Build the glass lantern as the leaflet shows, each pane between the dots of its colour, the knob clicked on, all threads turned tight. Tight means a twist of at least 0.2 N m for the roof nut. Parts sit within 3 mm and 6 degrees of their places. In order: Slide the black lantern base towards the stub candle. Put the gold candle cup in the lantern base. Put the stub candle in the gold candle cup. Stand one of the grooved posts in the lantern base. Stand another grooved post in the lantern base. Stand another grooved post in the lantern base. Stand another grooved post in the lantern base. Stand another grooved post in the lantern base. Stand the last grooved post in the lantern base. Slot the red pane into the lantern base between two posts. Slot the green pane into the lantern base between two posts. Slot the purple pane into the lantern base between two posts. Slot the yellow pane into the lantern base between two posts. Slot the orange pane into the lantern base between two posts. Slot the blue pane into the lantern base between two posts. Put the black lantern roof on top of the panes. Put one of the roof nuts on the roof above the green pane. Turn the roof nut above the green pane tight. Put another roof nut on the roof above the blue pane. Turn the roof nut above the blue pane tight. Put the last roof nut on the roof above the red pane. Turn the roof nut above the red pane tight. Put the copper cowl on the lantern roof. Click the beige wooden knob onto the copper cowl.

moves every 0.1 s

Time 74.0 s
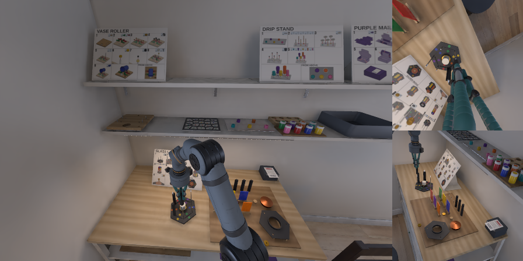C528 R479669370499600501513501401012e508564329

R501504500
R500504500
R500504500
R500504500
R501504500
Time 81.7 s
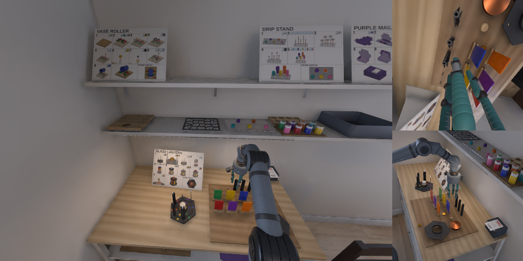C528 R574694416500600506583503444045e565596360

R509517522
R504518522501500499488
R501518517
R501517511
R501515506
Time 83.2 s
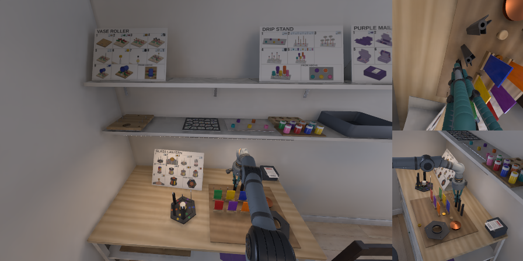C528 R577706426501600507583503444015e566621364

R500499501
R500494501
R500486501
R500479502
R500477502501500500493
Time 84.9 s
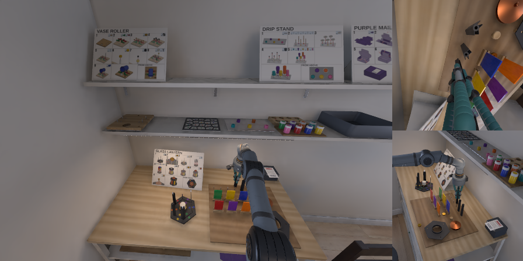C528 R577697426501600508583504444012e566612363

R475497495499499500500
R460496492499497500500
R452495490499497500500
R447495489499497500500
R447495489498497500500
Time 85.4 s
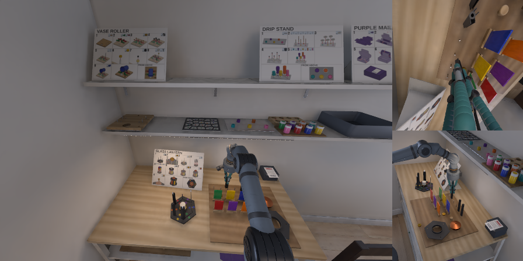C528 R556695422501600507585503447012e553600362

R447495489498497500500
R447494489499497500500
R447493489499497500500
R446493488498497501500
R447493489498497501500e471498495
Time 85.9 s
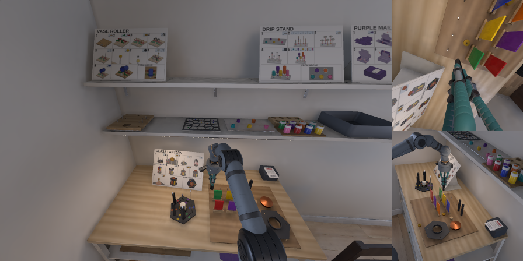C528 R529692416500600505587502452012e535594360

R448493490499497500500e471500494
R448493489499497500500
R446493489499497500500
R447493490499497500500
R447494489499497501500
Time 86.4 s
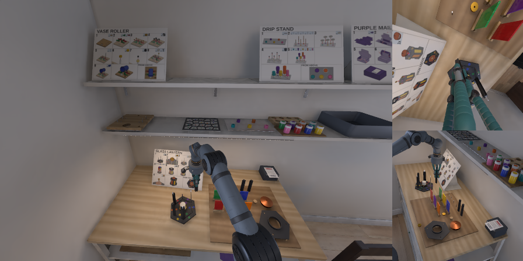C528 R497688410500600503590501457012e518595357

R452494490499497501500
R459495492499497500500
R467497494
R474500495500498501500
R486503497500499501500
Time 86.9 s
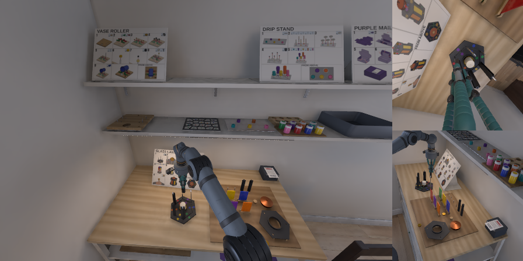C528 R477686405500600501592501461012e504599354

R495506499
hold
R500502501
hold
hold
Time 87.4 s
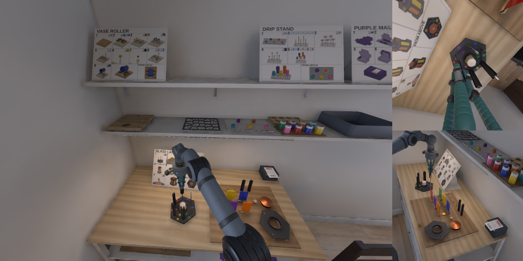C528 R475688405499600501592501461012e503601354

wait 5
R500501500
R499503500500500499500
R499504500
R499504500
R500504500501501500500
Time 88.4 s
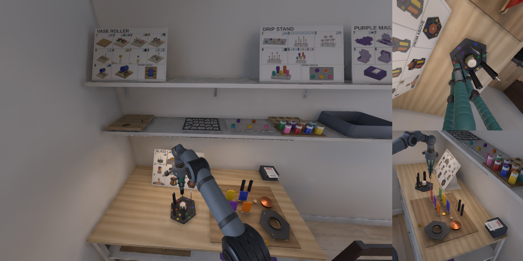C528 R475689405500600501592500461012e502602354

R500505500
R500504500500500500500
R500504500
R500503500
hold
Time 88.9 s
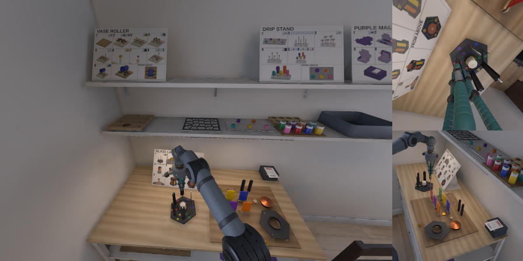C528 R475692405500600501592501461012e502603354

R500500500
hold
hold
R500508500
R500517500
R500523500
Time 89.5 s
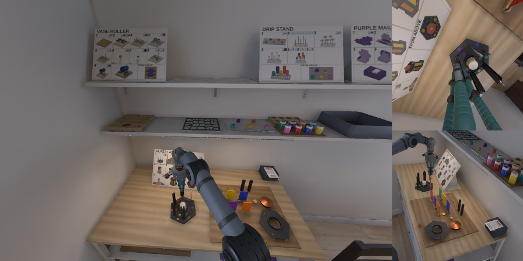C528 R475694405500600501592500461012e501605355

R500524500
R500520500
R500513500
R500508500
R500506500
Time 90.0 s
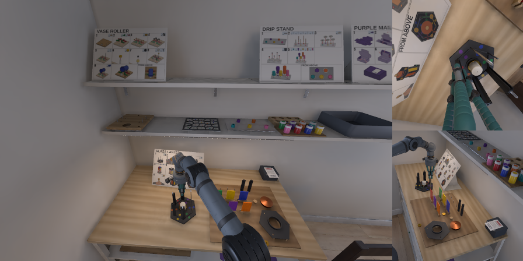C528 R475704405500600501592500461012e501611356

hold
R500501500
hold
hold
R500501500500500500512
hold
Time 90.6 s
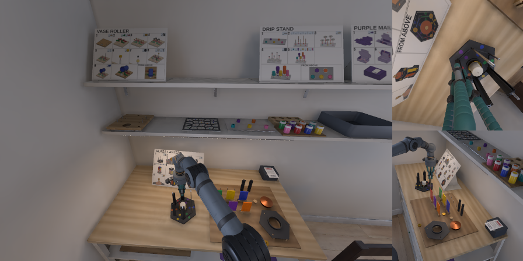C528 R475706405500600501592501461017e501612356

hold
hold
hold
hold
R500488500
R499476500
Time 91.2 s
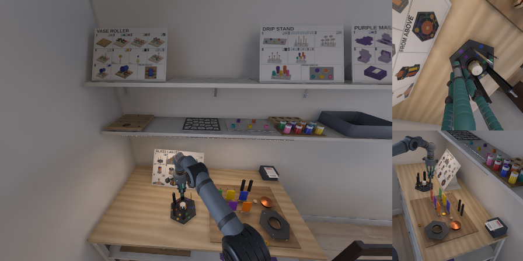C528 R475702405500600502592501461024e501610356

R500463500
R502456500500500500540
R514460500500501500540
R528470500499502500540
R542484501499502500540
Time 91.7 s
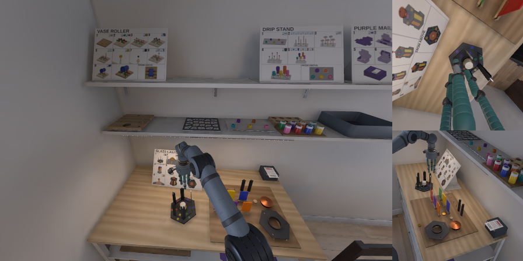C528 R483683406499600502591501459042e507595354

R549495502499502500500
R551500502499503500500
R552501502499503500500
R552502501500503500500
R552502502
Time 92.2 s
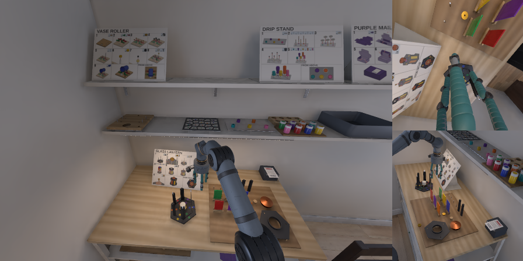C528 R511684407499600502589502455070e525586354

R551502502499502500500
R551503502499503500500
R552504502500503499500
R552503502500503500500
R551503501
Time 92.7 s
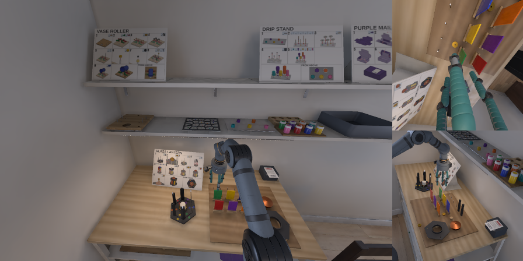C528 R536685408499600502587501451070e543584355

R552504502500502500500
R550504502500503500500
R551503502500503500500
R547502502500502500500
R542503501500502500500
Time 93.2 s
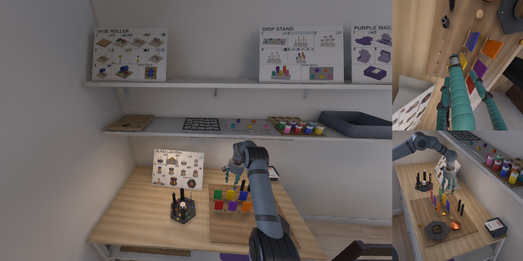C528 R566687409499600501585502447070e560587356

R533502501500502499500
R526502501500502499500
R516501501
R511501501
R505500500
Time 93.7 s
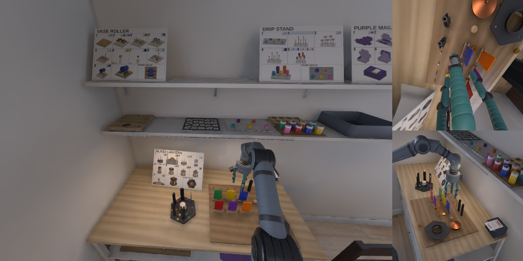C528 R577688409499600501584501445070e568590356

hold
hold
hold
hold
R508504505502500500474
R517509509504501499500
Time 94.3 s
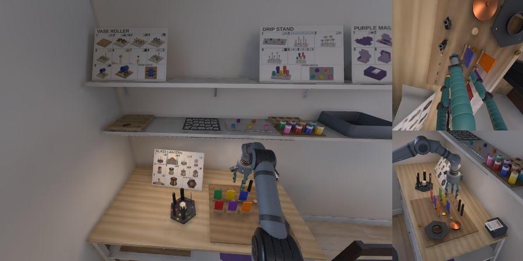C528 R579689411500600503584502445068e569590356

R524512511505502499500
R525513514505501499500
R522514517505501498500
R516515519504501499500
R509516521
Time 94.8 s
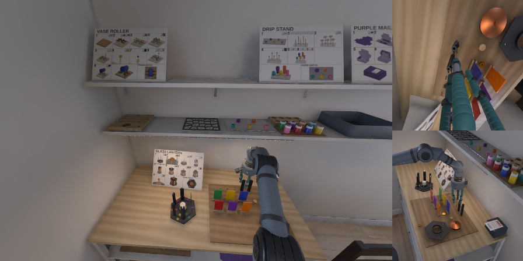C528 R590696419502599510582504443044e575599358

R505518522501500499488
R501519517
R500518511
R501515506
R501511503501500500500
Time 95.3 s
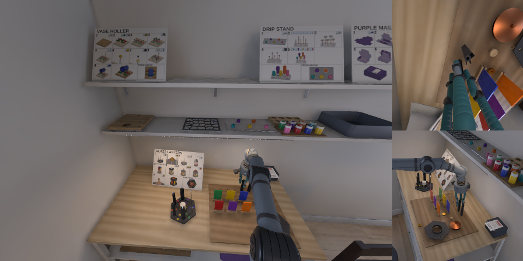C528 R591705425502599510582504443032e574620362

R500507501
hold
hold
R500499501501500500484
hold
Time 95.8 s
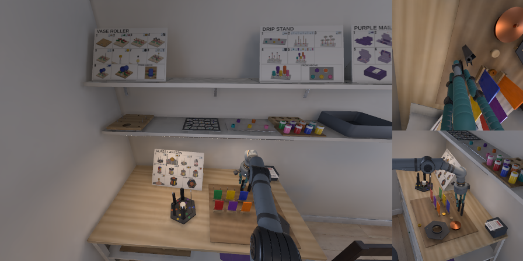C528 R591706426502599512582505444028e574620362

R500500500500500500500
hold
R500499501
R500493502
R501486502
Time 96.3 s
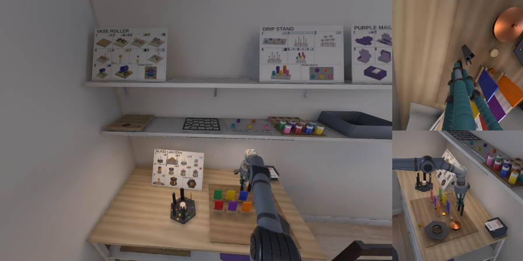C528 R591705425502599511582504444017e574619362

R501479502
R501477502501500500491
R501484502501500500491
R500492502500500500492
R500498500500500500493
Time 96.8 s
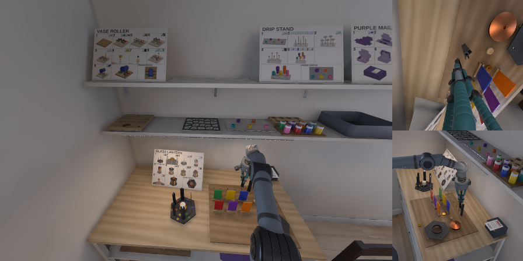C528 R591697426502599511582504444013e574614362

R500500500500500500493
R500500500500500500494
hold
hold
hold
hold
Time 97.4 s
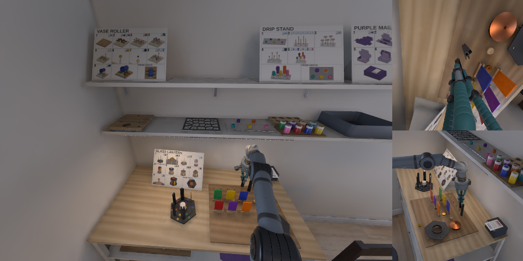C528 R591697426502599511582504444013e574613362

R489499498500506500500
R476498496500512501500
R461497495499517502500
R453496494499522502500
R448496493499525502500e470479500
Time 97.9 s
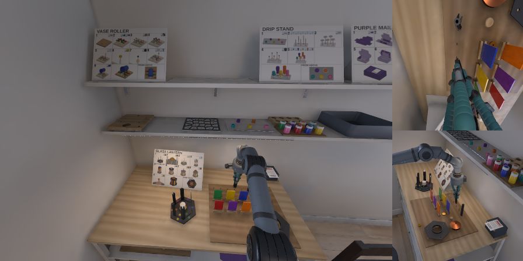C528 R576696424502599510565506425012e565603362

R448496492499525503500
R448496492499525503500
R448496493498526503500
R447497493498526502500
R447496492498525502500
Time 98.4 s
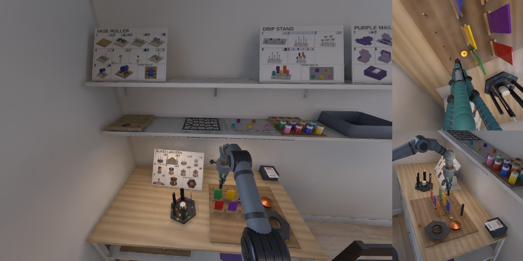C528 R544694419501600507518507402012e548596361

R448494489499525502500
R451493484499526502500
R455493476499526502500
R459493468498526501500
R462493464498526501500
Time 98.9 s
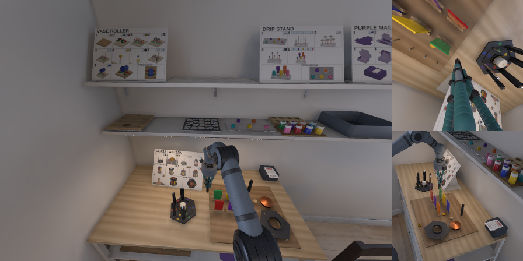C528 R519690407500600505470505405012e531587356

R462492462498526501500
R462493463498525501500
R463493464498525501500
R466494467498523501500
R470495471498521501500
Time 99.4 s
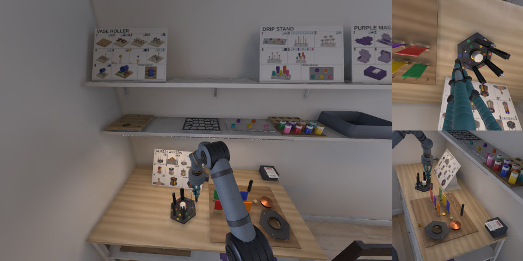C528 R501687389499600503434502425012e517575346

R477497477498516500500
R483500483498512500500
R490503491499507500500
R497506496
R500505499
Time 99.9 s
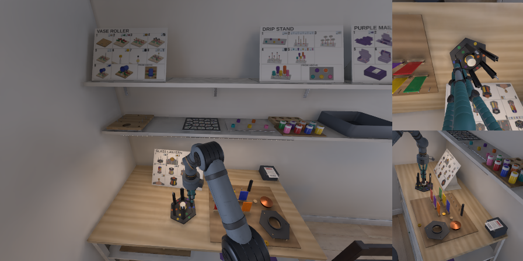C528 R493688381500600501421500439012e511574343

R500502500500500501500
hold
hold
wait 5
R500501500
R500503500501500500500
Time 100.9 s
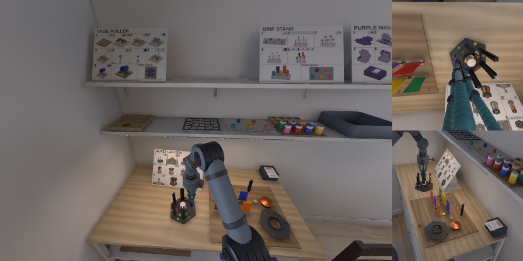C528 R493689381499600501421500439012e511574343

R500505500
R500505499
R500505499
R500505500
R500504501
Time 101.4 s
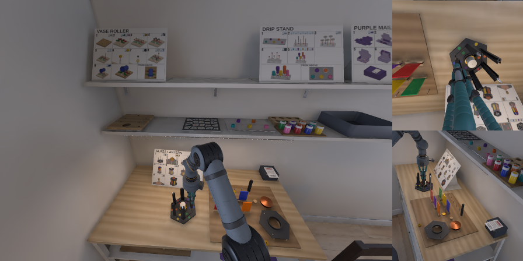C528 R493691381499600502421500439012e511575344

hold
hold
hold
R500508500
R500517500
R500523500
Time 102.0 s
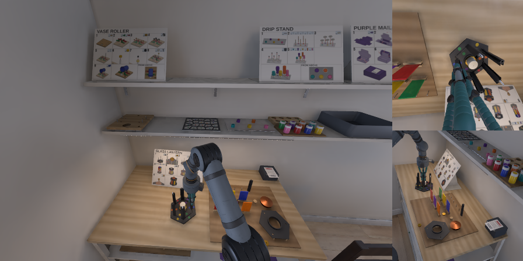C528 R493694381499600502421500439012e510578346

R500524501
R500520501
R500513500
R500508500
R500506501
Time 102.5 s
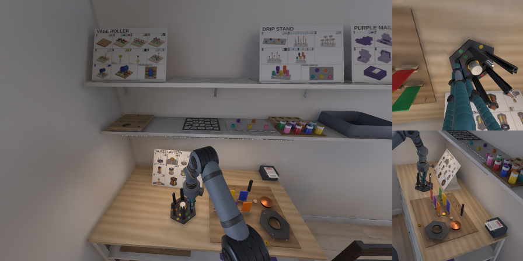C528 R493704381499600502421500439012e508584349

hold
hold
R500501500
hold
R500501500501500500512
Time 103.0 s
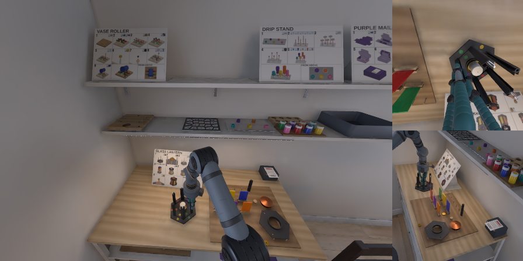C528 R493705381499600502421500439012e508584350

hold
hold
R500500500
hold
hold
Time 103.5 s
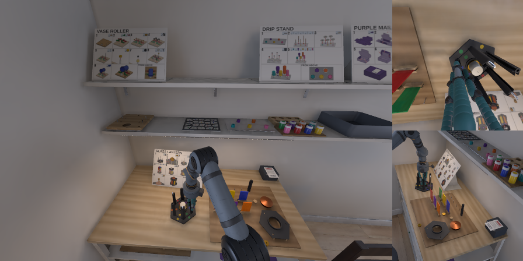C528 R493705381499600503421501439025e508584349

R500488500
R500474500500500500540
R502461499500500500540
R507456500499497500540
R524470506499487499540
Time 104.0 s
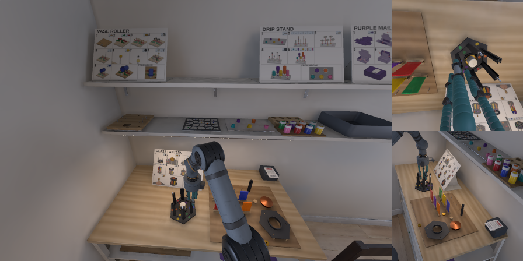C528 R496688382499600503423501436041e512574344

R542489512499476499533
R553499516499471500500
R554500516499471500500
R553500514500471500500
R551500514500470500500
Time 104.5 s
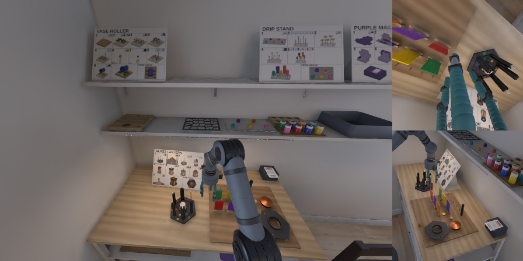C528 R523687389499600502467501406070e531573347

R552501514500470499500
R552501515500471499500
R552500515501471500500
R553500515501470500500
R552500514500470500500
